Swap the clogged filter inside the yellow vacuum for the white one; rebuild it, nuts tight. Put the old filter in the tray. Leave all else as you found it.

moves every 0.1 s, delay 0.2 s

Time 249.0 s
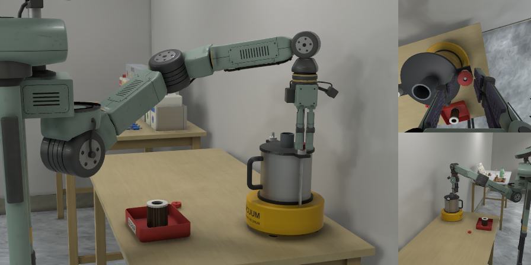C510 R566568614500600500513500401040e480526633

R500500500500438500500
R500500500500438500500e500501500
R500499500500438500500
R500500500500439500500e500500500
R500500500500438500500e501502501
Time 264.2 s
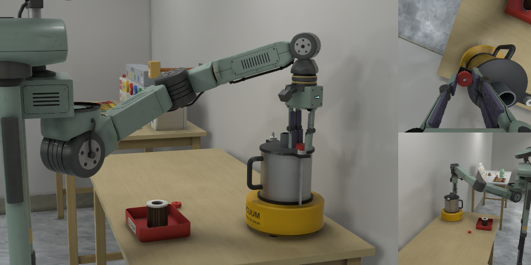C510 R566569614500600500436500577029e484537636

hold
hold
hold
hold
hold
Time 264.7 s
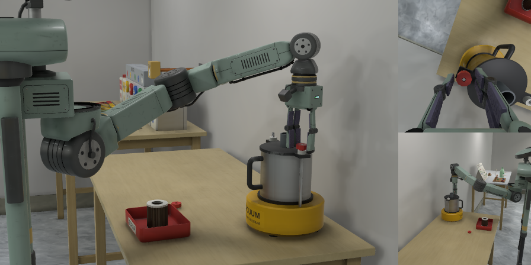C510 R566569614500600500436500577044e483537636

hold
R500493500
R499485500
R496475501
R490471504501499500500
R478480509
R466495514500499500500
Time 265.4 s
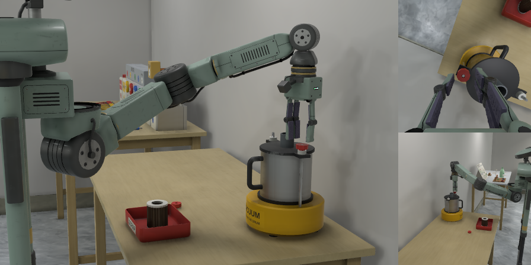C510 R565562614500600500436500576044e483535635

R457509519499498500500
R452515521e452506532
R449518521500498501500e446498527
R449519522e445499523
R449520524500498501500e445506521
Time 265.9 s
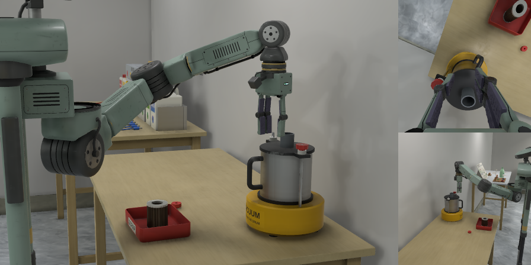C510 R546563623501600500434500575044e467534646

R451520526
R454520528499498501500
R455519530e445503508
R456519533499498501500e445500503
R457519536e449506502
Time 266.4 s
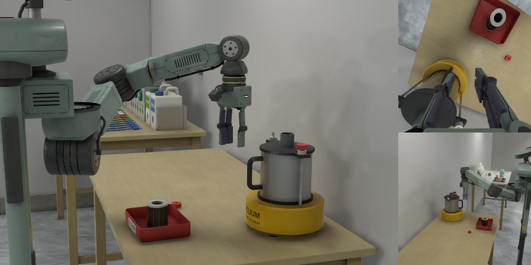C510 R519574637501600500431500573044e434538656

R460520538500499501500
R462520540500498500500e457507497
R465520539e460501493
R466522539500498500500e464504493
R469528537e470514496
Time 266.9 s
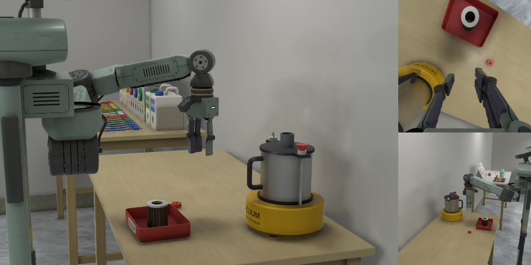C510 R500583654501600500429501571044e414541657

R471535534501498501500e474522498
R476542529e478525499
R481546522501498500500
R487550516
R492548509500499500500
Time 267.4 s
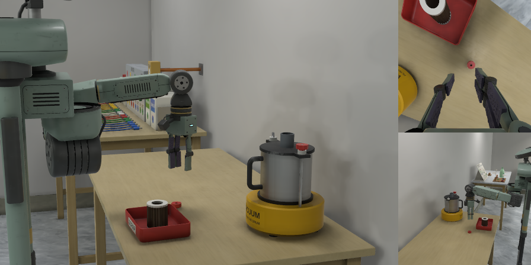C510 R485600672500600500427500569044e398549654

R496537505500499500500
R498523502
R500510500
hold
hold
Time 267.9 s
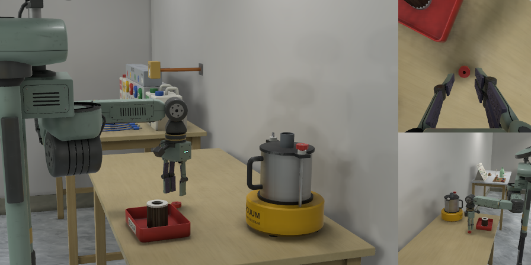C510 R482619675500600500426500567044e394559654

R500500500
R500501500
R500506500
R500511500
R500516500
R500518500
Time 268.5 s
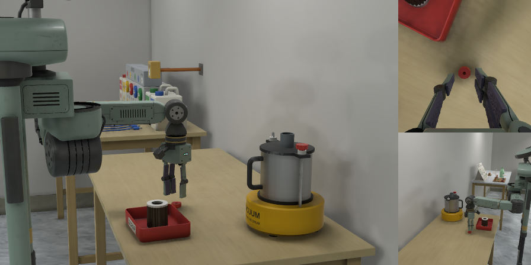C510 R482621675500600500426500567044e394560655

R500517500
R500512500500501500500
R500506500
R500502500
hold
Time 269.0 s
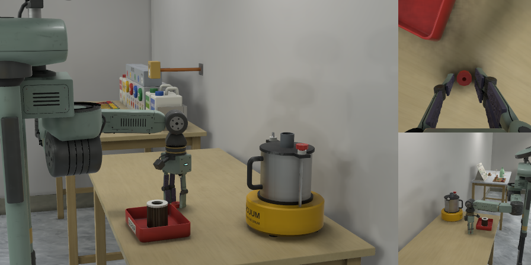C510 R482629676500600500427500568044e394564655

R500500500500500500480
hold
hold
hold
hold
hold
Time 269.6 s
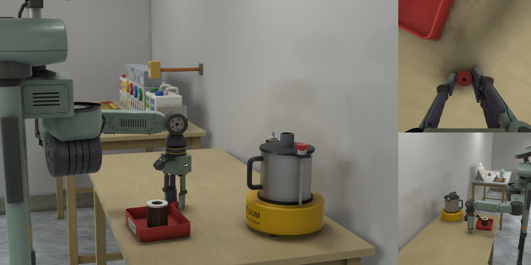C510 R482629676500600500427500568032e394564655

hold
hold
R500494500500498500500
R500486500500493500500
R502475500500477500500
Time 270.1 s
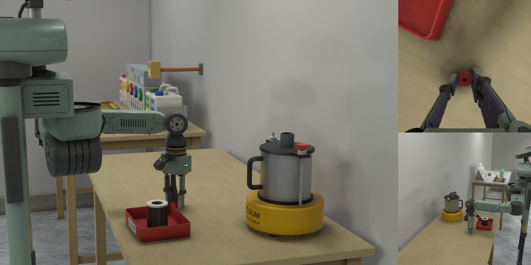C510 R482629675500600500426500568029e394564655

R504467499500461500500
R509462498500450500500
R513460496500445501500
R520461495500442500500
R524464494500442500500
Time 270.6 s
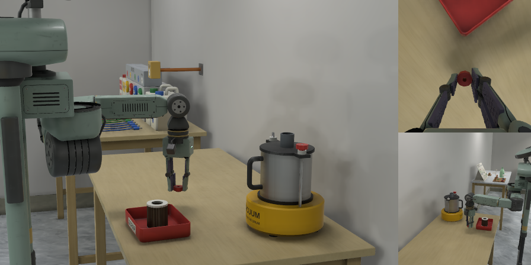C510 R484613675500600500401500515029e395556655

R528468493500442500500
R532470491500441500500
R534473491500442500500
R535474491500441500500
R535473491501441499500e533482498
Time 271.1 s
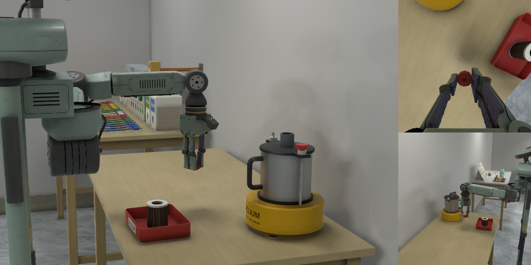C510 R498596671499600500437500423029e408542656

R534474491501442500500e532489499
R535473491500441500500e535493499
R534474491500441500500e535491497
R534474491501441500500e534487493
R535472491501440500500e536489492
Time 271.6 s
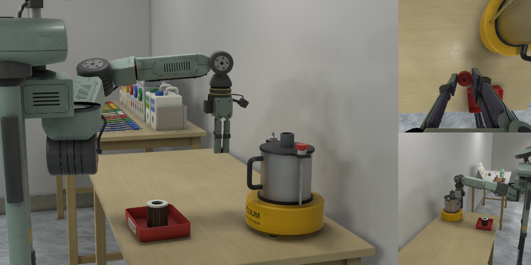C510 R516582666500600499535500406029e426533655

R535473491501441500500e537490490
R535474491501442499500
R535473490501441500500e538490486
R535473490500441500500e539493485
R535476491500443500500
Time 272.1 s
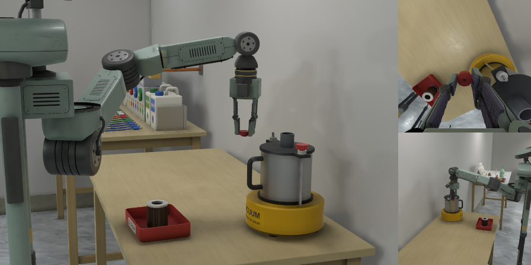C510 R536566661500600500600500494029e449525648

R533480492501446500500
R528492492501451499500
R520507494501460499500
R511514498500469500500
R505514500500478500500
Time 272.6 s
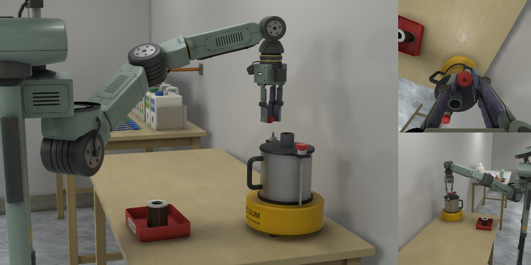C510 R551559657500600500571500571029e465522641

R501509500500488500500
hold
hold
hold
hold
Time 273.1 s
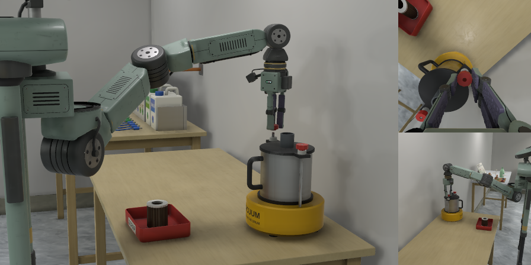C510 R553564657500600500549500587029e467523640

R500501500
R500503499
R500505500
R500505500
R500505500
R500505500
R500505500
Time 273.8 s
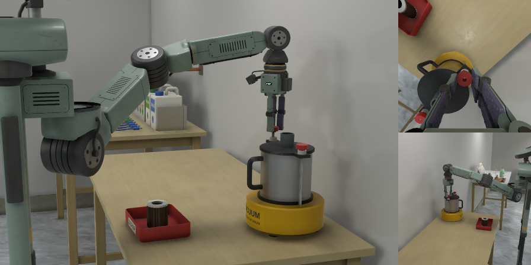C510 R553566657499600500549500587029e466524641

R500505500
R500505500
R500504500
hold
R500501500
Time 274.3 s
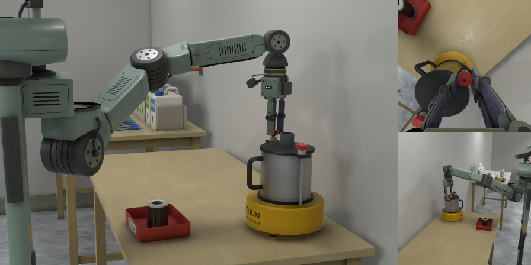C510 R553568657500600500549500587029e466525642

hold
hold
R500501500500525500500
R500502500500549500500
R500502500500562500500
R500502500500562500500
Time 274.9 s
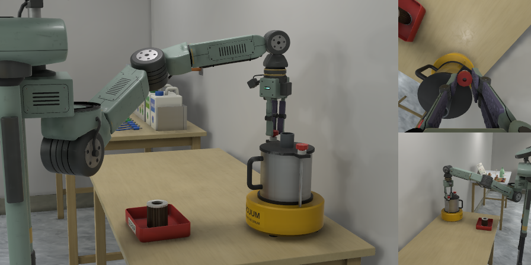C510 R553568657500600500567500574029e466525642

R500502500500564500500
R500502500500563500500
R500502500499564500500
R500502500499564500500
R500502500500563500500
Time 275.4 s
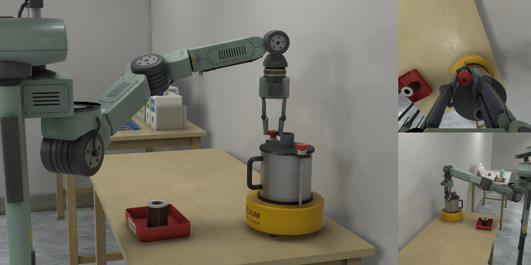C510 R553568657500600500596500473029e466529644

R500502500500564500500
R500502500500565500500
R500502500500564500500
R500502500500565500500
R500502500500565501500
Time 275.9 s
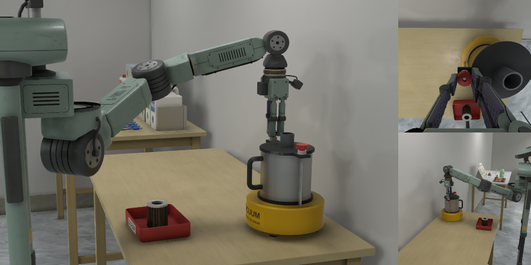C510 R553568657500600500508500400029e467534646

R500502500500565501500
R500502500500563500500
R500502500500563500500
R500502500500563500500
R500502500500565500500
